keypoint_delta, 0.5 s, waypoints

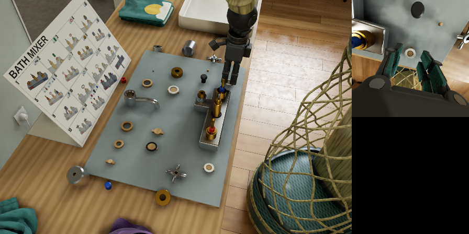R 193 735 790, 0 100 0, 26 0 97, 45. Camera 797, 0 78 63, 100 0 0

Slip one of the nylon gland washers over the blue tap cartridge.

R500523500
